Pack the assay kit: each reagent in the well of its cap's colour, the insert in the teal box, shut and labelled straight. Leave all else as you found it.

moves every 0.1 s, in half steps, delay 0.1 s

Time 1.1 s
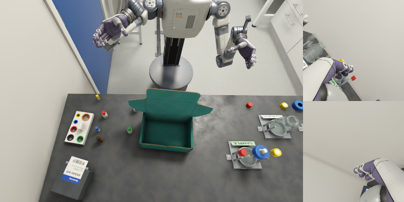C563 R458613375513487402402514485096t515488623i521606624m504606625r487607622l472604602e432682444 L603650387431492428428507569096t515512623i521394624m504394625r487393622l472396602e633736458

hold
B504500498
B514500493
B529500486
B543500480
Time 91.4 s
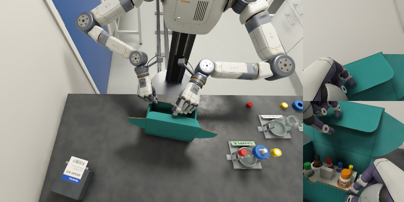C563 R504684343546585473483479404000t516540624i517551626m506545563r490543556l478542551e418643429 L522658319448571452514562577015t515473625i515429624m506457574r490459565l478461559e635642364

L516484578i500505501r500501501e509504506
L514486569i500505501e505502504
Rt501525488i506471484 L508490541i500502500
Li500499500
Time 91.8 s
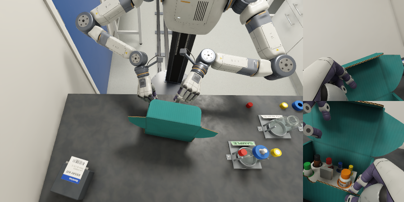C563 R504684343546585473483479404000t516540624i517551626m506545563r490543556l478542551e418643429 L525655333448571453514562577012t515473625i515434625m507457574r490460566l479461560e636643365

Li500499500
hold
hold
R498500501t501522491i505475488 L508490504504500502500
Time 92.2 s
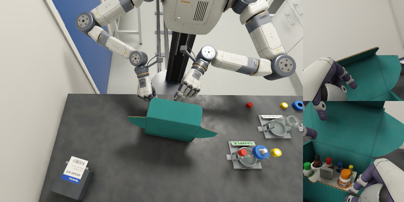C563 R504684343546585473483479404000t516539624i517551625m506545563r490543556l478542551e418643429 L525655334448571453514562577013t515473625i515434625m507456574r490460566l479461560e636643365

R498498501t500510497i502489496 L518478507507498502500
Rt500499500i500501500 L535458506514496505500
Rt500497500i500502500 L548442504519496506500e542454503
R497492502t500496500i499504500 L557434492522496506500e558438507
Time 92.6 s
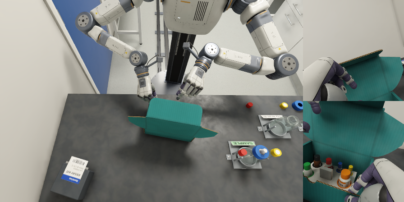C563 R504684343546585473483479404000t516538624i517553626m506545563r490543556l478542551e418643429 L529650335447573457512557582013t515473625i515434625m507456574r490460566l479461560e641639366

R492482503t500487500i498518500m500500502r500498504l501498502 L557438480523498508500
R477462502t499489500i498517498m500499507r500499503l500499503 L555446464523498508500
R462446496502500499500t499494500i499510499m500499505r500498507l501498505 L556454451523496508500
R440436477500502497500t500499500i500501500m500498505r500500504l500499504 L556464438525496506500
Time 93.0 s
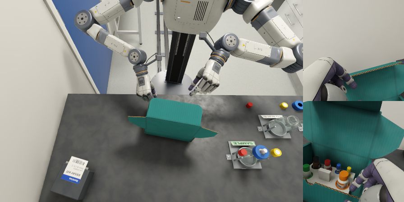C563 R501679344546585473483479404015t515527624i515568625m506544567r490542559l478541553e415638431 L541638331444576467507544590013t515473625i515434625m507456574r490460566l479461560e653628370

R427440460502502496500m500499504r500500504 L553476430525496506500
R419444446504504495500m500499504r500500502l500500502 L554488419523496508500
R421448442502504493500r500500502 L554502415523496508500
R423452440502506493500i500499500m500500502l501500502 L550518417523496508500e518490514
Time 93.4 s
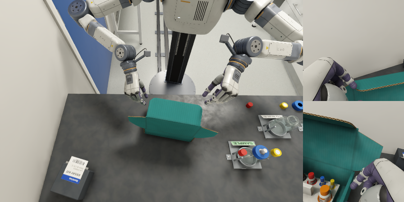C563 R487667335548584474480482404014t515527624i515568626m506543572r490541564l478540557e412628433 L552634317441578479503529596013t515473625i515434625m507456574r490460566l479461560e660623375

R426454438504506492500m500501502r500500501 L544530425520498507500e512492509
R428454431504508489500r500499501 L538546431519498506500
R438458427506510485500 L536556438519496506500
R462470429510512483500r500499501e512486456 L529566446518496504500
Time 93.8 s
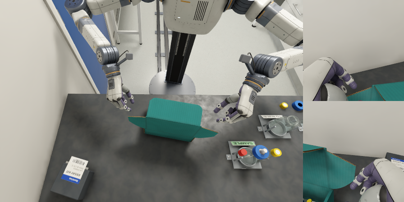C563 R473657322552581474475485404014t515527624i515567626m506543574r490541565l479540559e413624430 L561640303437577489500514599013t515473625i515434625m507456574r490460566l479461560e661623376

R486480438510514480500l500499501e515492454 L527570452515496504500
R507492460508512484500e514502465 L519556466511498504500
R513500480504510489500 L513536480507498502500
R509504496 L505516494
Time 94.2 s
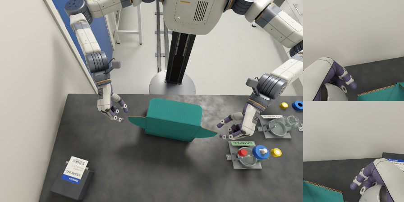C563 R471654311559576475466495406014t515527624i515567626m506543574r490540566l478539560e415624422 L565652295435576495498504600013t515473625i515434625m507456574r490460566l479461560e660626375

R503502500
L500500500500500500500
hold
hold
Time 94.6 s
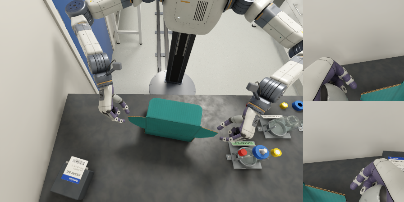C563 R471654311560576474464496407014t515527624i515567626m506543574r490540566l478539560e416624422 L566654295435576496498504600013t515473625i515434625m507456574r490460566l479461560e660626375

hold
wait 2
R501500502
hold
hold
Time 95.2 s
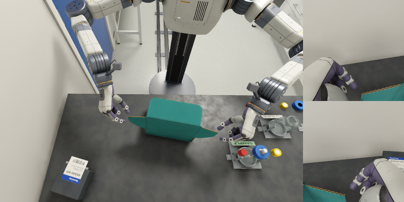C563 R472654311560576474464496407014t515527624i515567626m506543574r490540566l478539560e416624422 L566654294435576496498504600013t515473625i515434625m507456574r490460566l479461560e660626375

R498500501
hold
hold
R506506501t500504500i500495500 L494508502t499494500i500505500
R512512499500502500500 L488514504498498501500
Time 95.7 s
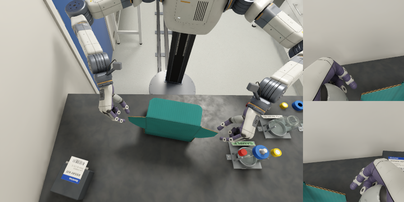C563 R472654311560576474464496407014t515527624i515567626m506543574r490540566l478539560e415624422 L566654294435576496498504600013t515473625i515434625m507456574r490460566l479461560e660627375

R517520500t500504500i500494500 L482522506t500494500i501505500
R519524498497504500500t500504500i501494500 L479522506t500495500i500506500
R519524498t500504500i501494500 L481524504t500495500i500505500
R516520498500500500500t500504500i501494500 L484518502t500495500i500506500
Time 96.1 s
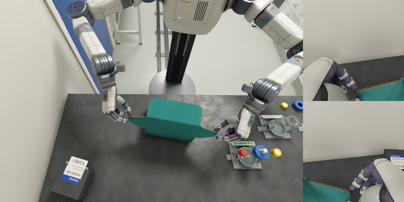C563 R475658311559575472462495407005t515532624i516559626m506543574r490540566l478539560e416627421 L562658295435575495497504600002t515465625i516441626m506456574r490460566l479461560e658629374

R510510497t500504500i501494500 L491512502t500495500i501506500
Rt500504500i501494500 Lt500494500i501506500
Rt499504500 Lt501496499i501504499
Rt500504500 L500500500500498500500t501487495i502514494m500500498r500500498l500500498
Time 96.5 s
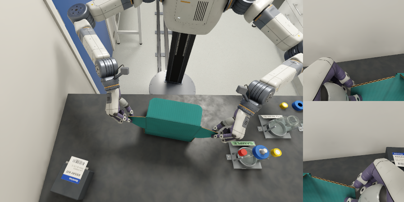C563 R477660311559576472463495407000t515537624i517554626m506543574r490540566l478539560e417627420 L561660296435575495497504600000t515461625i516445626m506456574r490460566l479461560e657630374

R500500503500502500500t500501500i500497499 L500500503t503477489i504522488m500500497r500500497
R502500506500506500500t501511496i501487496m500500498r500500499l501501498 L498500507500494500500t504469485i505524486m500500497l500500497
R506502515501514502500t503522491i504478490m500500497r500500497 L499500516502486499500m500500497r500500497
R512502529503524500500t504529486i506472485m500500497l501500497 L499500528502476499500t504471486i505527486m500500497r500500497l501499498
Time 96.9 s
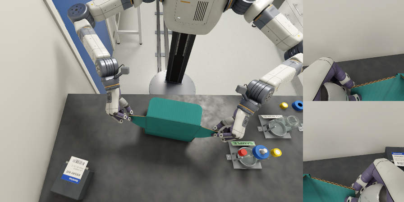C563 R477660312559576471460495408000t515538624i517551625m506544573r490540565l479539559e417628421 L561660296435576493494504600000t515459624i517448625m506456571r490460563l479461557e657631374

R523502540503538498500t504527487m500500497r500500497l501500497 L495500546503462500500t504472487i505528486m500500497l501499498
R534502549504550495500m500500497r500500497 L489502558504452502500m500500497r500500497l501499498
R548504547500556493500m500500497r500500497l500500498 L476504561502446506500t506474488i506530485m500500497l500500498e466532485
R557504540496556491500i506471485m500500497r500500497l500500498 L464504559500446510500e445536474
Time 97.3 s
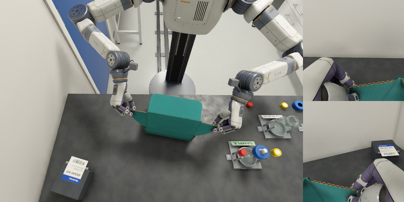C563 R480660319549576457436498423000t514540623i517551626m506544569r490540561l479539556e418632421 L561660304439576477467502594000t512456623i516445626m507456567r490460560l479460554e655636374

R564506529493556490500e548542434 L452506553497446512500t507477489m500500497r500499498l500500498e424544465
R564510522491556492500t503525488m500500497r500501497l500501498 L448510547496444511500e404550459
R562512513487556492500 L445514536491446512500e390552463
R560516510484552492500m500500497l500501498 L448518534490450513500t503473487m500499499r499499499l500499499e390550473
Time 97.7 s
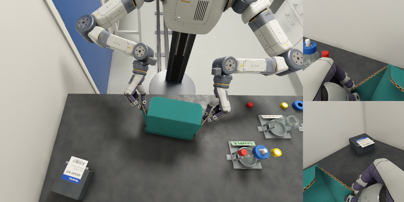C563 R490661325532570436411499454000t517538624i517550625m506544566r490540558l479540553e429641408 L553661313447570452433501574000t516459624i516446626m507456564r490459557l479460552e639644367

R548526517481536494500 L465526534486466511500
R535538526480518497500t500527487m500501498r500501499l500501499 L480538537482482509500
R520546530480504500500e514550522 L494548535477494500500r500499499l500499499e487548522
R513552528480498500500e506556538 L496552531474498489500e490552527
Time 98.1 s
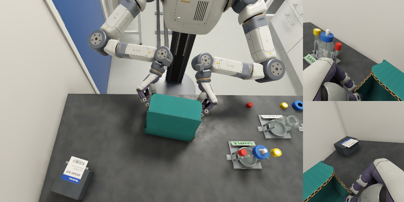C563 R497665329518559422403497475000t518537624i517550625m506544563r490541557l478541552e438651404 L548665319455559433418504558000t517459625i516446626m507455563r490458557l478459552e629653368

R510550520483496500500r499501499l500501499e505558544 L495550524478500484500e487552530
R510544513488496501500e507550540 L495544516482500483500e489546528
R508528504496496501500e505530526 L495530506492502489500e492528519
L496518501498502494500
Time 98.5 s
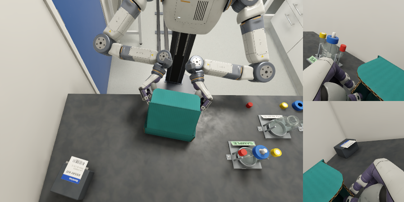C563 R498672333518549415403494476000t517537624i517550625m506545563r490542556l478542551e439660411 L549672324462552423418520554000t517459625i516446626m507455563r490458556l478458551e627662373

R505510496 Lt500472486r500499500
hold
hold
Rt499523490i504477489r500501500
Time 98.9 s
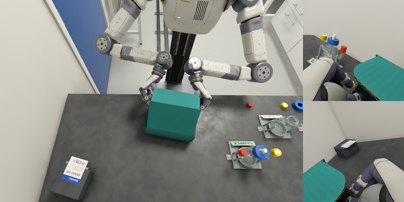C563 R498673333518549414403493476000t517537624i517550625m506545563r490542556l478542551e439661412 L549672324463551422418522553000t517459624i516446626m507455563r490457556l478458551e627662373

R505506496t499509497i501491497e502510509
R506506498t500499500i500501500r500499500e504516512
R506504501t500497500i499503500r500499500e506520515
R504496509t500496500i499504500e504520519
R500486523t499485500i499518499m500500502r500499502l500499501e502524526 Lt499472487i506530484
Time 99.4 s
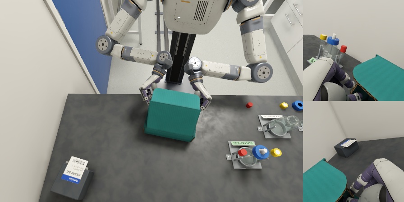C563 R498673334519550415403494475000t517534624i516554626m506545563r490542556l478542551e440664415 L549672324463551423418522553000t517459624i516447626m507455563r490457556l478458551e627662373

R485476536500498500500t498475500i499528498m500499507r500499506l501498505e493522540
R467472542504496502500t499477500i500536495m500499505r500499505l500498504e473508550
R449474536509490506500t499487500i500520499m500499507l501498506e447476550
R441478522516482511500i500505501m500500506r500500502
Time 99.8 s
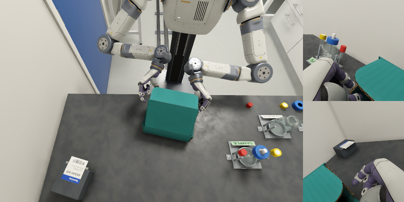C563 R494668341520552417404494473040t516510625i515587623m506544568r490541561l478540555e435665423 L548672324463551423418521554000t517460625i517448626m507455563r490457556l478458551e627662373

R439480508521474514500i500495502r500500502l501499504
R443476500528470517500r500500502
R452472496532468519500r500500502
R463468490532466519500r500500502
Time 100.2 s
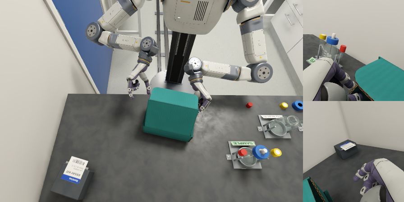C563 R483664343528566430411490455042t515508625i515586625m506544574r490541564l479539559e422651430 L548672324463552423418521554000t517460625i517448626m507455563r490457556l478458551e627662373

R476464485532466519500r500500502
R486460481533468518500
R501456474536468518500e495448454
R513454468536466518500
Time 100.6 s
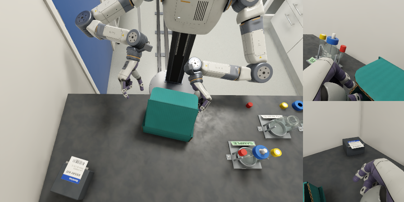C563 R479657341531583454425491434041t515508625i515585625m506544574r490540566l479539559e418639427 L548672324463552423418521554000t517460625i517448626m507455563r490457556l478458551e627662373

R531454462538464517500
R545456456538466517500e538458401
R558458451538468517500e554452389 Lt499471486
R568462451538468517500e569454388
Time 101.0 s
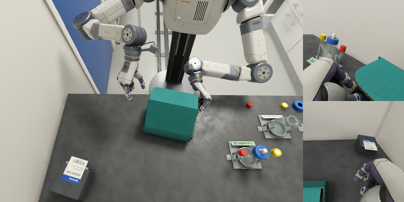C563 R485649334527595483444502417041t515508625i515585625m506544574r490541566l479539559e425630408 L548672324463552423418521554000t517460625i517448626m507455563r490457556l478458551e627662373

R580470450538466514500e583456390
R584476449537468512500
R586484451534470512500
R585492456533472510500
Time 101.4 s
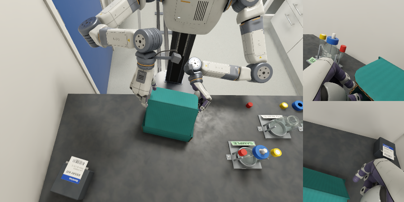C563 R501643326518597514462520409041t515508625i515585625m506544574r490541566l479539559e443621388 L548672324463552423418521554000t516460625i517448626m507455563r490457556l478458551e627662373

R584506462534472509500e596450435
R582516469533472508500e596452445 Le500500500
R563524480528478507500e576474465
R545532494521484504500e552486479 L497506500
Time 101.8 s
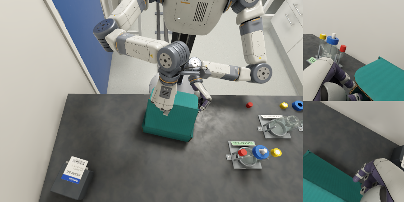C563 R518644320506592539479539411041t515508625i515585625m506544574r490541566l479539559e463613377 L548672324463552423418521554000t516460625i517448626m507455563r490457556l478458551e627662373

R519540508510490503500e512498496
R504538515503496500500e490504503
R495530514e480512507 Le501496502
R496522511
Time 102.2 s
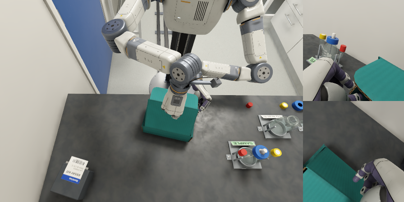C563 R521651322501589545483545412041t515508625i515585625m506544574r490541566l479539559e463614376 L548673324463552423418521554000t516460625i517448626m507455563r490457556l478458551e627663373

R498508504
Lt498471486
hold
hold
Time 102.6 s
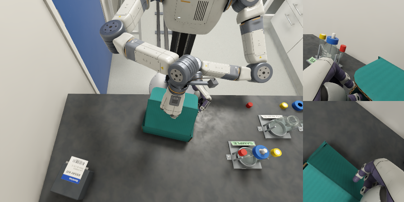C563 R521653323502589545483545412041t515508625i515585625m506544574r490541566l479539559e462615377 L548673324463552423419521554000t516460625i517448626m507455563r490457556l478458551e627662373

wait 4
R501506502490502503500t500510500i500487501 L498504501t498485495i503516494
R504510505476502505500 Lt501500500i500501500e500512510
R507514510464504509500t500510500i500488500 Lt500502500i499498500
R506514511460504510500t500498500i500498500 L499500506t499504499i498497499e501518514
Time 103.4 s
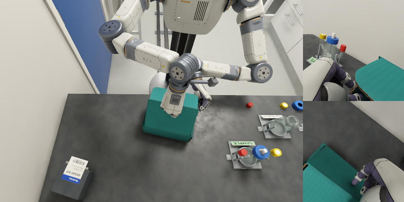C563 R521654323500593536481535408029t515515625i515574626m506544574r490541566l479539559e459616378 L548673324463552423419521554000t518461625i518446627m507455563r490457556l478458551e627663374

R506516508460502510500t501505499i501493498m500500499r500500499l500501499 L508488517t498510499i498488500m500501503r500501502l500501501e504522519
R502516503463500508500m500500498r500500498l500501498 L518476531t498512499i498485498m500500506r500500504l501502505e513526528
R501512502466500508500t501507499i500492499m500500497r500500498 L541464532499502498500t498507500i498487497m500500506r500501504l500501503e536516528
R500510500470500507500t502506499r500500498 L560462523498506494500t499502500i499496499m500502505r500502506l501502505
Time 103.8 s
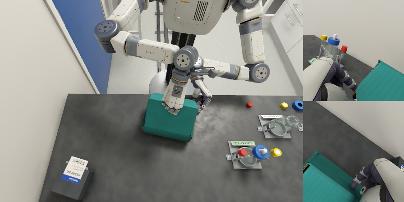C563 R522656324495599510479509403023t514518624i516568624m507544573r490541564l478539558e455617380 L550670328462553424419521555011t516472624i515435625m507456567r490458559l478459554e629667379

R502510499476500505500l501500499 L569468506494516489500m500501504r500502505l500501504
R502510496484500505500m500500499 L567476492492528483500i500503501m500501503r500501504
R499510496488502504500t502504500l500500499 L563480488490536477500r500500502l500500502
R500514500488502504500m500500499r500500499 L560482487488540474500m500500502r500500502e626410538
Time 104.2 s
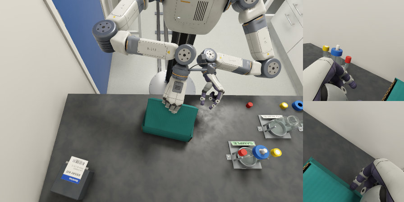C563 R522657323492600494479493403019t514520623i515565625m507544571r490541563l479540557e454618381 L563664330457554427430530564012t515472624i515433626m507457572r490460565l478461558e650658384

R502524513479500506500t502506500i501496499m500500499l500500499 L553484490488542474500l501500501e614404545
R505534524469500508500m500500498r500501498l500501499 L546484491489542476500m499499501e601404552
R507540530463500510500l500501498 L538488494489542476500m499499501
R507544530460500510500m500500497r500501498 L532488493488542474500
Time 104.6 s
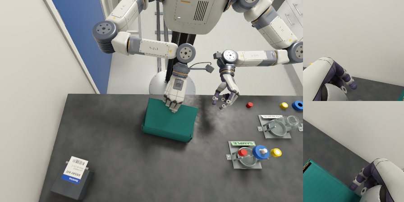C563 R523661326488597478479476405017t514522624i516564624m507544569r490541561l478540556e453622382 L573660329447557437457546578011t515472624i515434626m506457574r490460566l479461559e671640394

R506546525460500510500t501502500i500499500m500501498r500501498l501500498e510530500 L528492494488542474500
R505546524463500510500t501501500i499500500r500500499l501500499 L524492495488542474500
R503538518469500508500t501500500i499501500m500500501l501500500 L518494497488542474500
R502530513475500506500t501499500m500499502r500499502l500500502 L512496496488542474500
